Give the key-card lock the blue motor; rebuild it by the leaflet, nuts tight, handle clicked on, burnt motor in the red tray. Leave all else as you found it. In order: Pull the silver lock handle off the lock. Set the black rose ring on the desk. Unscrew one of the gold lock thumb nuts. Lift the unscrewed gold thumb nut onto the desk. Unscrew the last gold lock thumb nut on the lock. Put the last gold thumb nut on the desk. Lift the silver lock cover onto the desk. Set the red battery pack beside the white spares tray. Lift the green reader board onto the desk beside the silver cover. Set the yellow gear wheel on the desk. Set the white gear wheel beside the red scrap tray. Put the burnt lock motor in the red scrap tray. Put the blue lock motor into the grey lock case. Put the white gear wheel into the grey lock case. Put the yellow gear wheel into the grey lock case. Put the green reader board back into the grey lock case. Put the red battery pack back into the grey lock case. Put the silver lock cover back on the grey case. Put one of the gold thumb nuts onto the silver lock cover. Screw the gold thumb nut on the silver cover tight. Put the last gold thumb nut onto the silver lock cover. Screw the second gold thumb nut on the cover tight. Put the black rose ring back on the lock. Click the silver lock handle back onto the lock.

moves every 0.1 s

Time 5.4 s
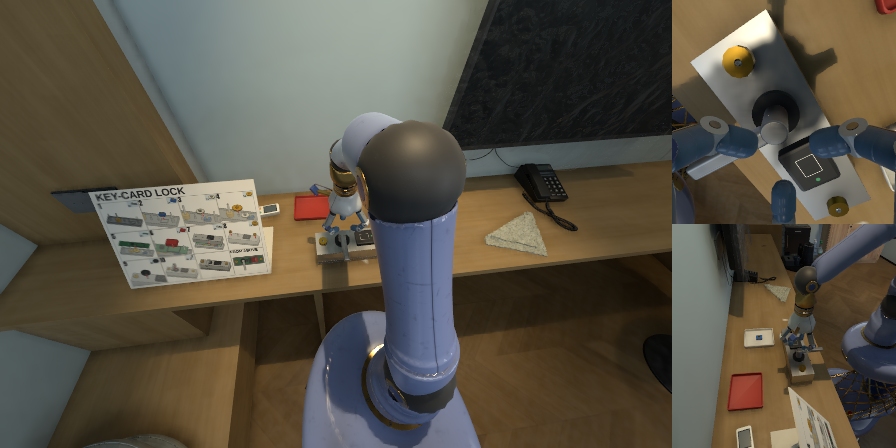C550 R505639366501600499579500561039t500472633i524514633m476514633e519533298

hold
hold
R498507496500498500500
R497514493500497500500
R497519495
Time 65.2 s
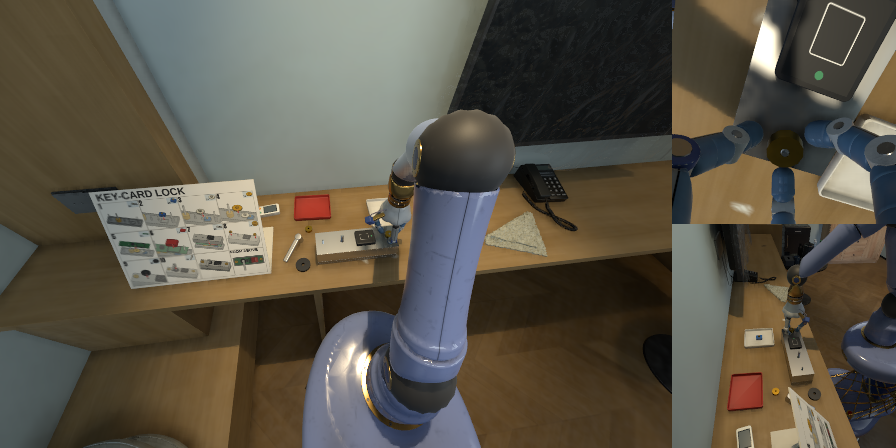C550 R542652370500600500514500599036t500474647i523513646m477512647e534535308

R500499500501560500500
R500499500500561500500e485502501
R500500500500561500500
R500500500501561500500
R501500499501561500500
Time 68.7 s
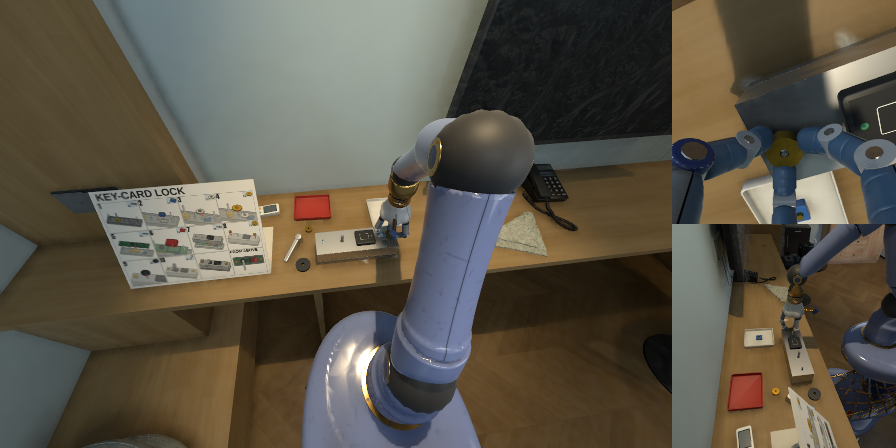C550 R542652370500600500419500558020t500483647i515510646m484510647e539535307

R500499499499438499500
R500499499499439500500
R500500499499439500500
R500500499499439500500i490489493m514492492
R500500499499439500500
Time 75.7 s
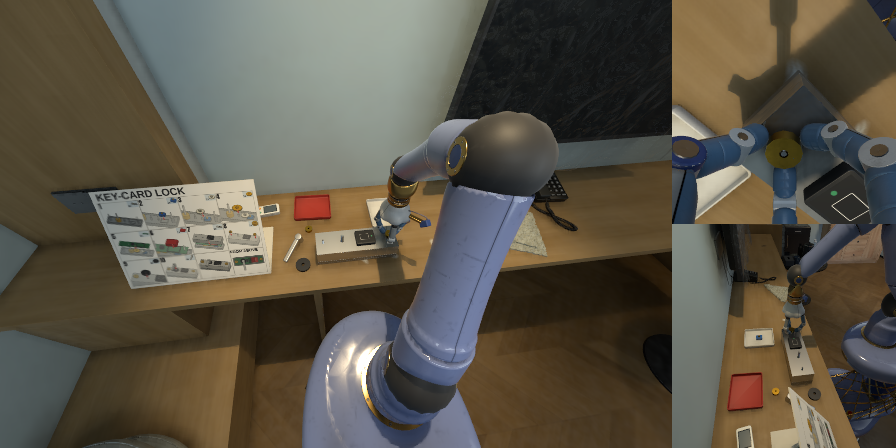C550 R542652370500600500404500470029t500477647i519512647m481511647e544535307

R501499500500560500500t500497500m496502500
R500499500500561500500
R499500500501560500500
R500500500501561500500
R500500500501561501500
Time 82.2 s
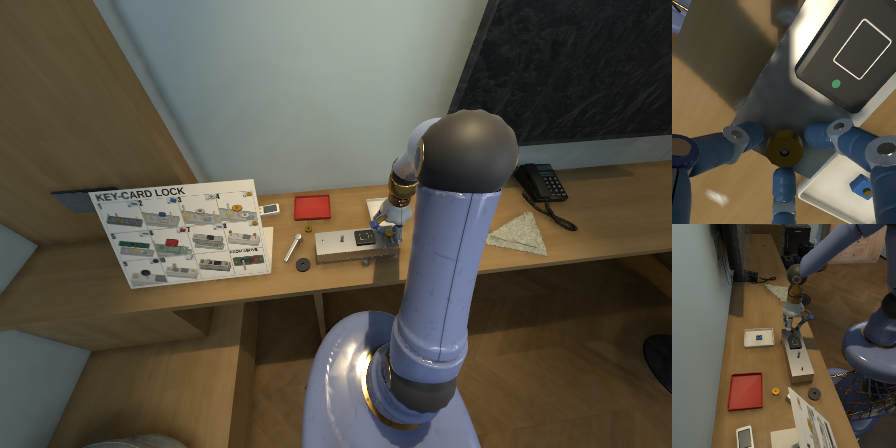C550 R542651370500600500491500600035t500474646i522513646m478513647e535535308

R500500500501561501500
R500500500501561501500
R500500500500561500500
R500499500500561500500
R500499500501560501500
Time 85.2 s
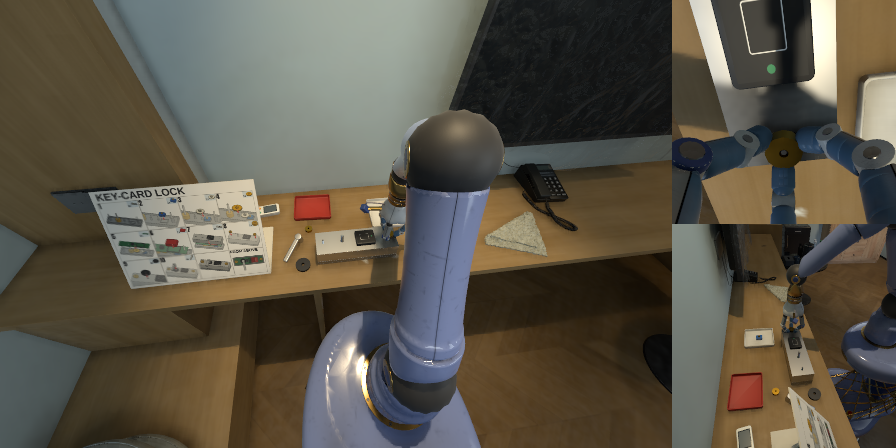C550 R542652370500600499548500588021t500482647i515510646m484509647e533535308

R500499500499439500500
R500499500499439500500i487490493m515493493
R500499500500439500500
R500499500500439500500
R500499499499439500500
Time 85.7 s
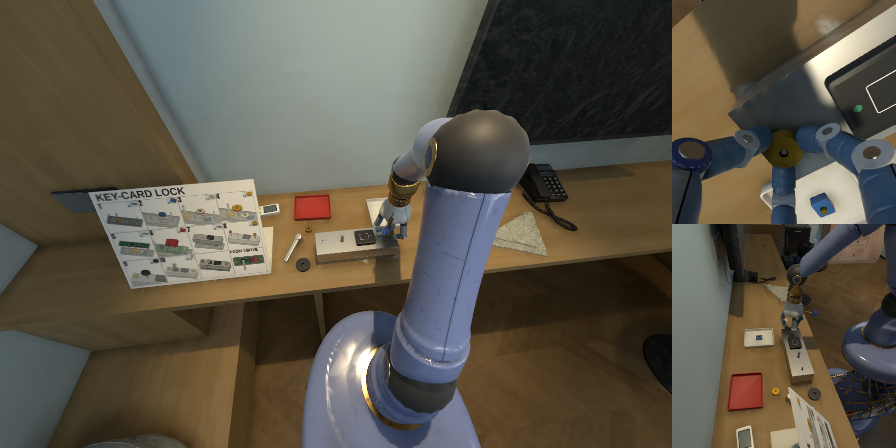C550 R542651370500600500434500575021t500482647i515510647m484509647e539535308

R500499499499439499500
R500499499500439499500
R500499499499438500500
R500500500499439500500
R500500500499439500500
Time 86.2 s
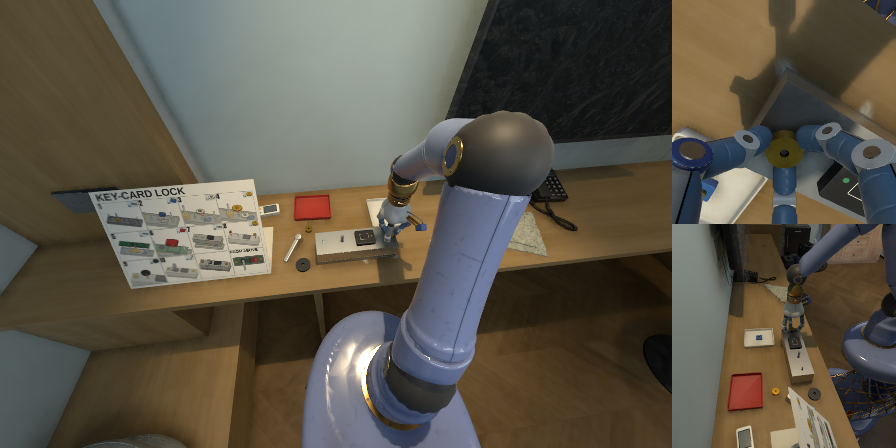C550 R542651370500600500404500472021t500482647i516509647m485509647e544535307

R500500499499439500500
R500500499499443500500
R500498499500464500500
R500496499i486491491
R500496499500498500500
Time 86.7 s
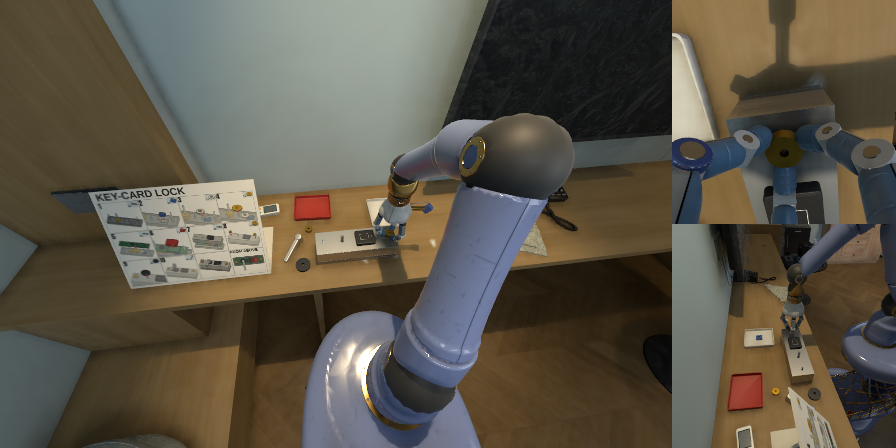C550 R542651370500600500450500413020t500482647i516509647m485509647e548535307

R500498500
hold
Rt500510496i488493494m512494494
R501498500t500508496i490494495m510495495
R501488499500502500500
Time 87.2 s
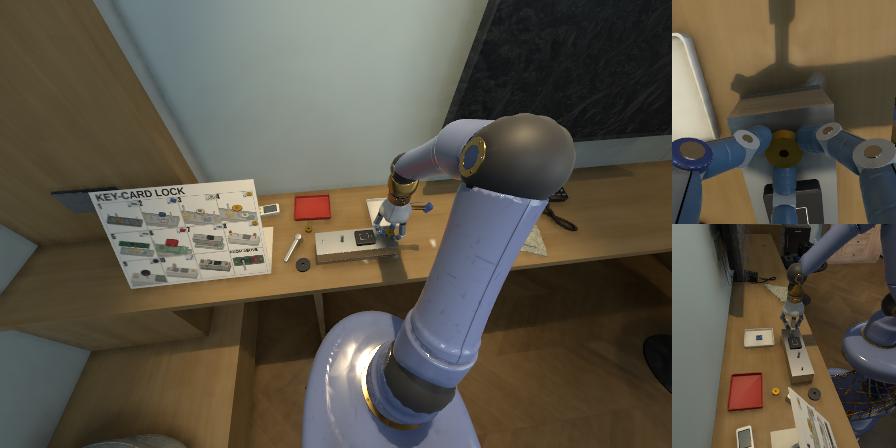C550 R542650370500600500451500413021t500482647i516509646m484509647e548535307

R501479498500505500500
R505481494500517500500t500509496i489492494m512494494
R509490490500531500500t500508497i490493495m510495495
R511498486500542500500i489493495m511494495
R512503484501549500500t500510496i487493494m512493494
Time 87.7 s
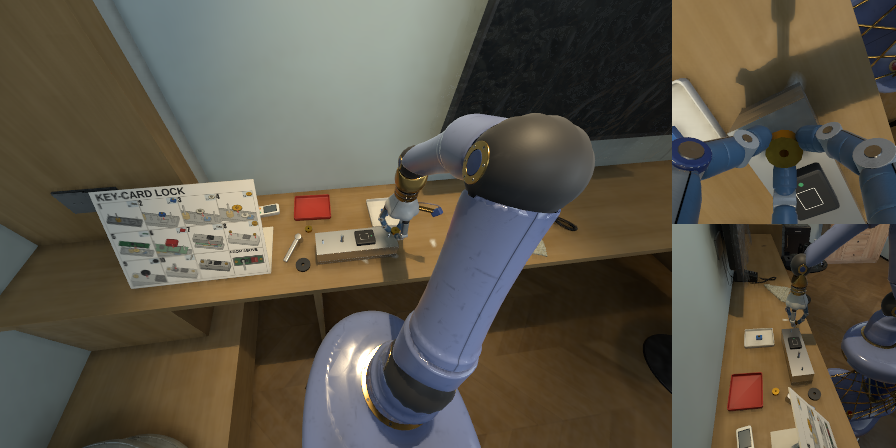C550 R545643366500600500420500440021t500481647i516509646m485510647e545532300

R513506484501551500500t500511495i486492492m513493493
R514506484500551500500i485491492m514492493
R514507484500551500500t500511495
R513509483500551500500
R513514483500551500500i486492492
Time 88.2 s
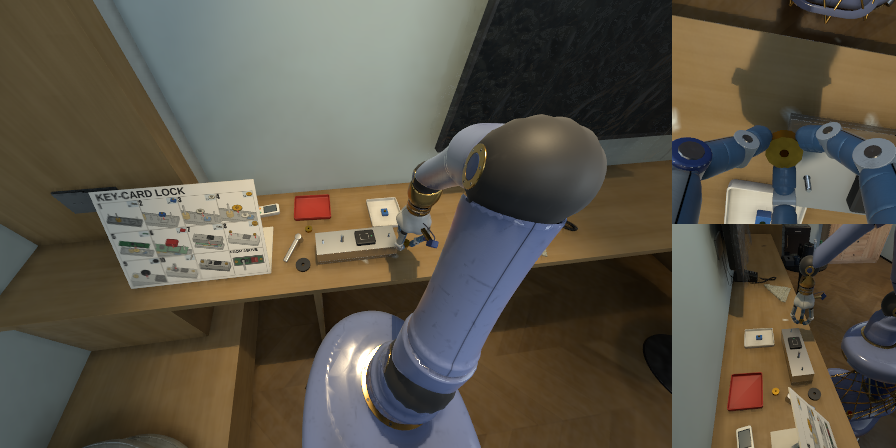C550 R553647357500600500405500530020t500482647i516509646m485509647e544530296

R513520484500550500500
R512531486500545500500
R510541488500538500500
R506540493501523500500
R503531497501509500500
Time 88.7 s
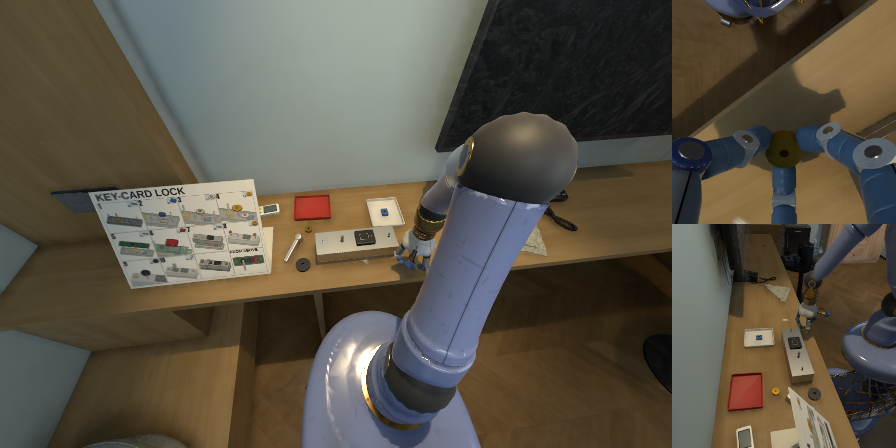C550 R558664351500600499448500586020t500482647i516509646m485509647e546534305

R501517499
hold
R500502500500500500500
hold
Rt500509497i489494495m510494495
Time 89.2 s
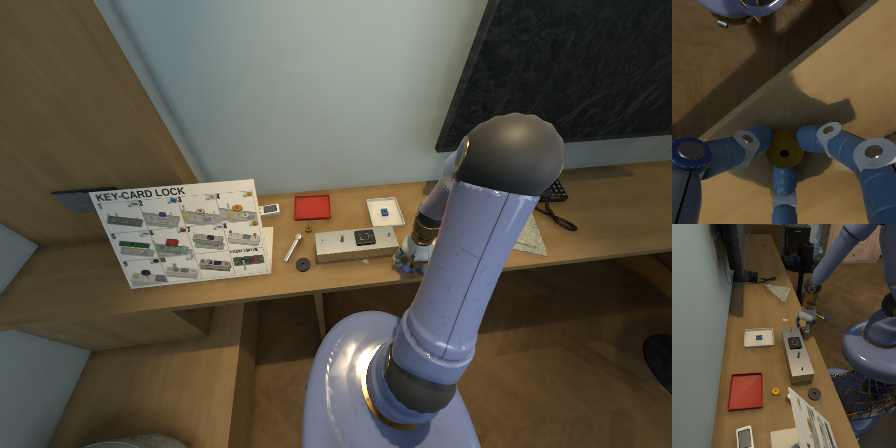C550 R559668351500600500451500587020t500482646i516509646m485509646e547536309

R499501500t500503499i496498499m504498499
R499500500t500499500i501500500m499500500
R500500500t500499500i501501500m499501500
R500500500t500498500i501501500m498501500
R500499500t500498500i502501500m498501500
R500497500
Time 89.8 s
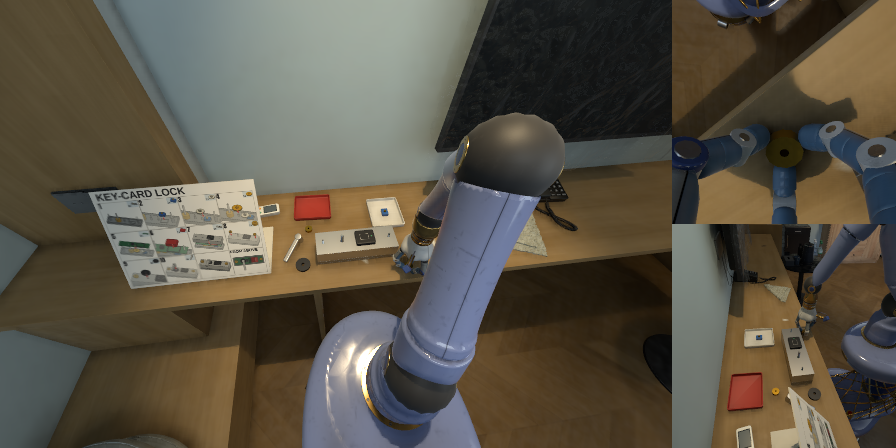C550 R558668351500600500450500587026t500479647i518511647m483511647e547536308

R500492500t500493500i506504500m493504500
R499487500500499500500t500488500i511506500m489506500
R497481501500498499500t500484500i514508500m485508500
R495477502500496499500t500483500i516509500m484509500
R492474504500492498500t500483500i516509500m484509500
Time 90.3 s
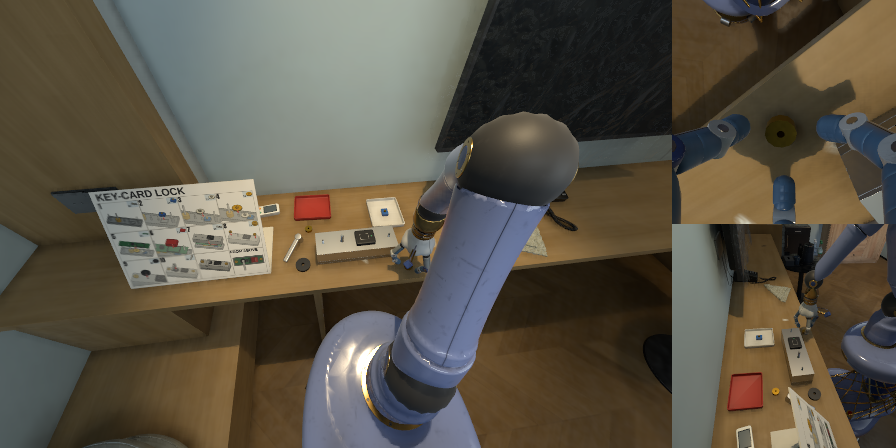C550 R557660351501600500448500585060t500461647i533519647m467519647e545533302

R488475505500490497500t500483500i516510500m484509500
R484477507500487497500t500482500i516510500m484509500
R482480508499484496500t500487500i512507500m488507500
R479482509499481496500
R477485510499480495500
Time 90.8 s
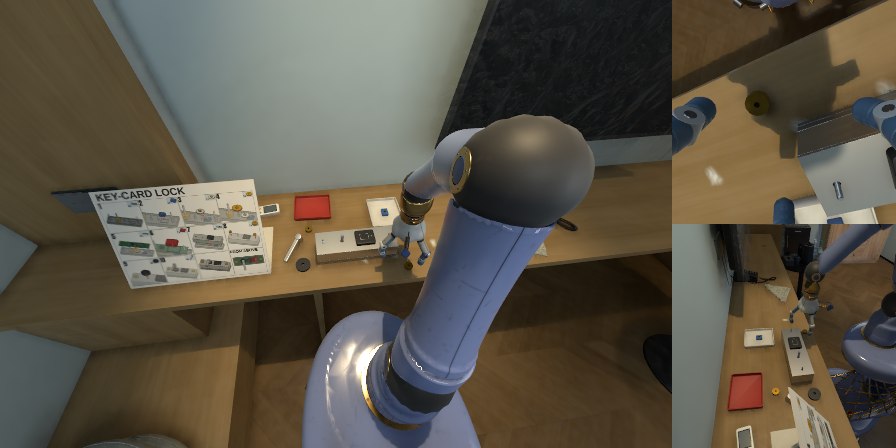C550 R549649355507600501427505568108t500438647i554531647m447531647e540530294

R476488510498479495500
R475490511498479495500
R474491511498478494500
R474491511497478494500
R474492511497478494500
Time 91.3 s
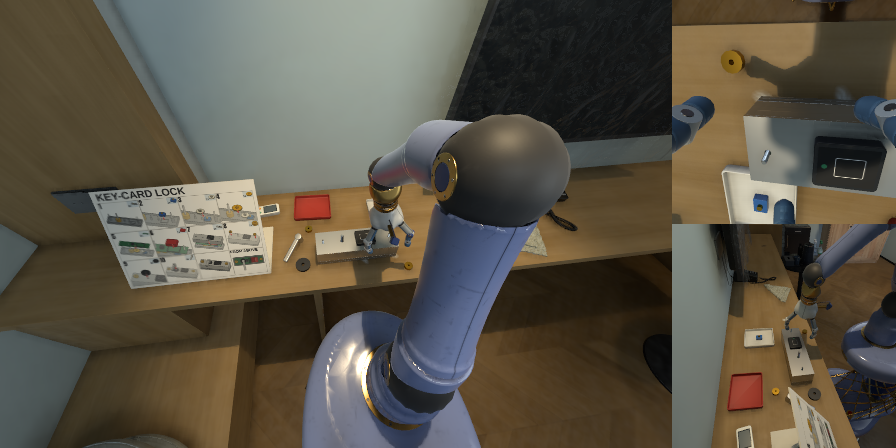C550 R536643360517599502407515534109t500437647i554531647m446531647e535530295

R474493511497478495500
R474495511496478495500
R476497510496480494500
R480502509496483495500
R484506507497486496500
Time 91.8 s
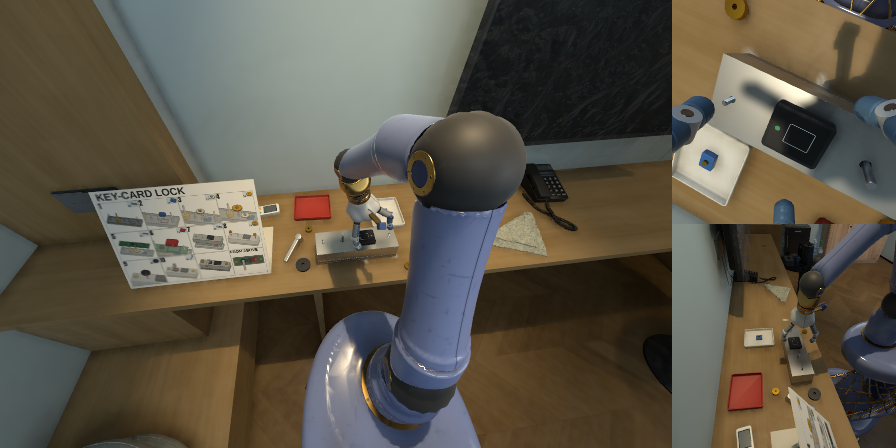C550 R523641365526597503403526497109t500437647i554531647m446531647e531532301

R489511505498490497500
R492513503499493498500
R496512502
R498510501500499500500
R499506500
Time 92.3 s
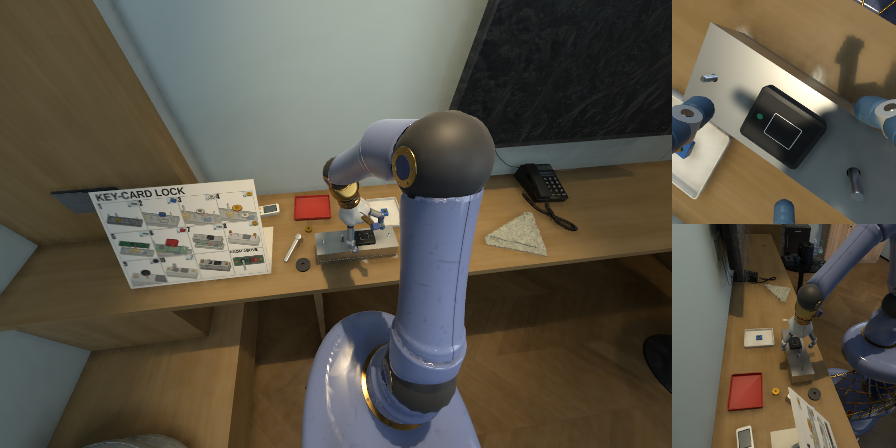C550 R519647366528596504405529485109t500437647i554531647m446531647e529535306

hold
hold
hold
R500509500
R500517499500499500500
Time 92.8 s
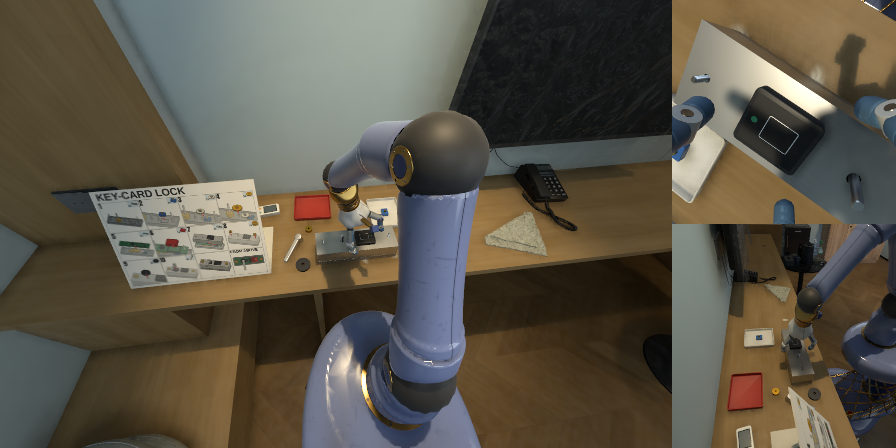C550 R519649366528596504405529485109t500437647i554531647m446531647e528535308

R500520499
R500518499
R500511500500500501500
R500504500
hold
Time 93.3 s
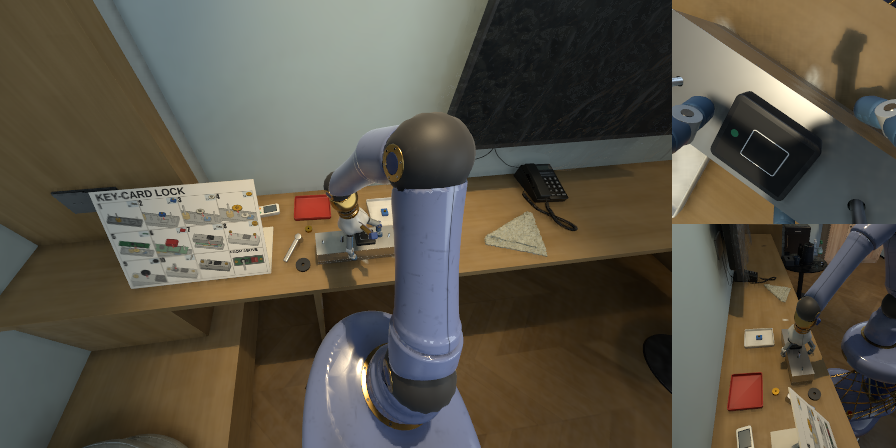C550 R519656366528596504405528485109t500437647i554531647m446531647e527538312

Rt500505500i498499500m501499500
Rt500507500i497498500m503498500
Ri496498500
Rt500502500i496498500m503498500
Ri496498500m503498500
Ri496498500m503498500
Rt500501500i496498500m503498500
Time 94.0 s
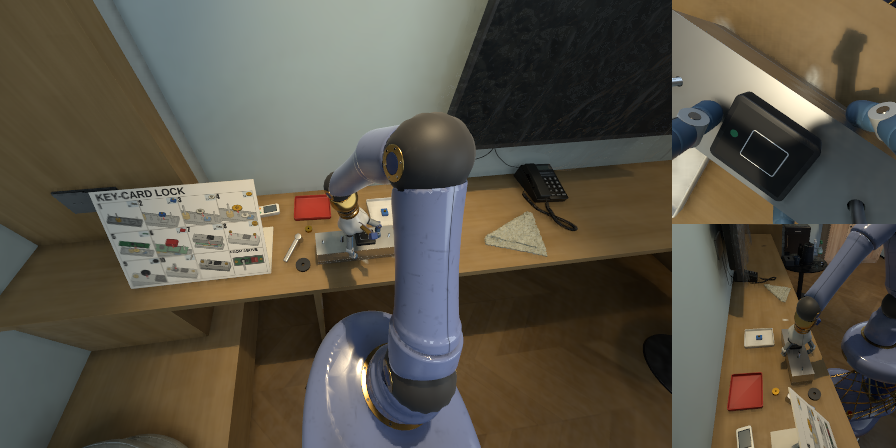C550 R519656366528596504405528485097t500443647i549528647m450528647e528537312

Rt500503500i501500500m503498500
Ri501500500m499501500
Rt500503500
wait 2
Rt500513498i480489498m520489498
Rt500530493i460477489m540477489
Rt500542487i447470477m553470477
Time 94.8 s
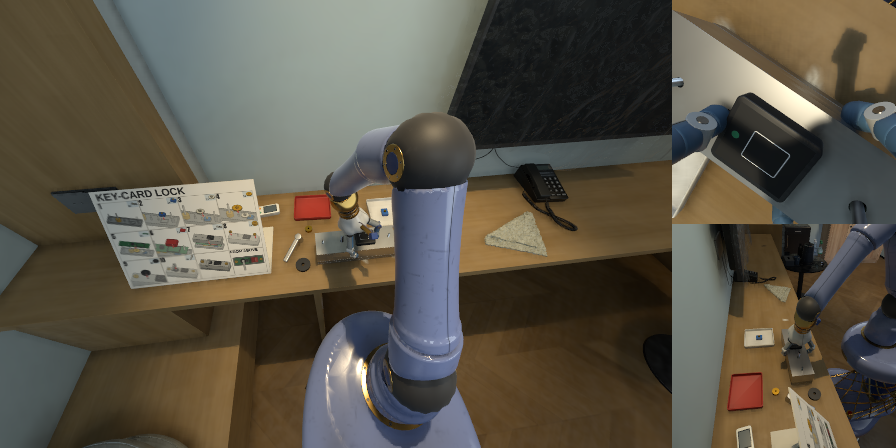C550 R519656366527596504405528485088t500450646i547525647m453525647e528538312

Ri448473477m552473478
Rt500537488m552477478
Ri448476477
hold
hold
R499497500
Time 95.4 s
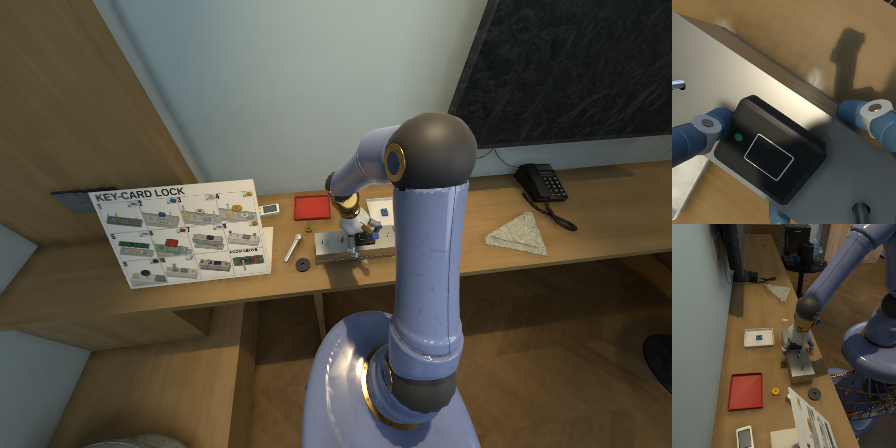C550 R519656366527596504405527485084t500453646i546523646m453523646e528537312

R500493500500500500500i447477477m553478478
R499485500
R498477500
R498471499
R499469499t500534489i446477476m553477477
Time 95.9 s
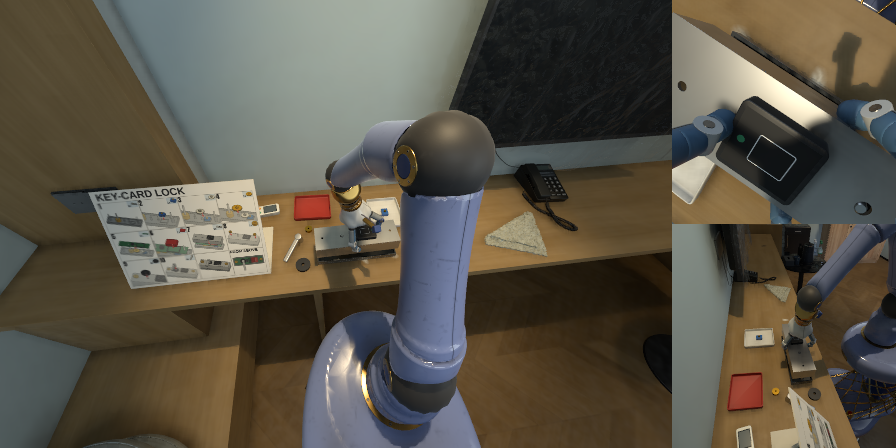C550 R520649366527596504405527485084t500455645i546523647m454524647e529535307

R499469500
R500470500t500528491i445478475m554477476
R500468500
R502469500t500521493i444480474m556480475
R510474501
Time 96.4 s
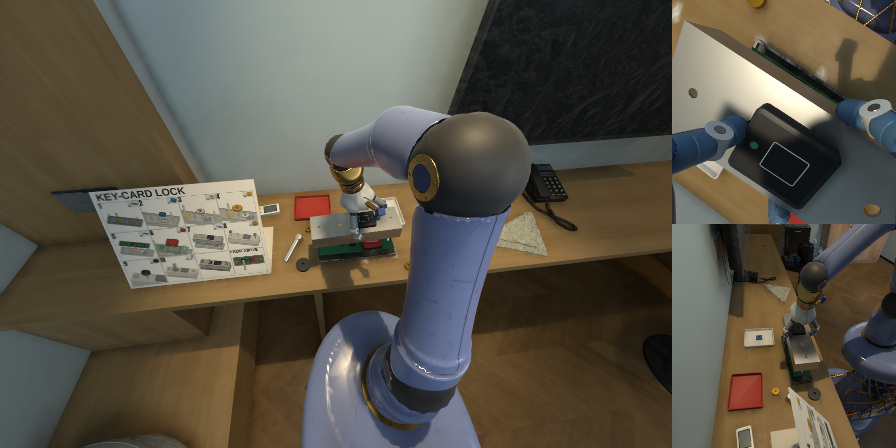C550 R520631366527596505405527484077t500464644i546522646m453522646e531531298

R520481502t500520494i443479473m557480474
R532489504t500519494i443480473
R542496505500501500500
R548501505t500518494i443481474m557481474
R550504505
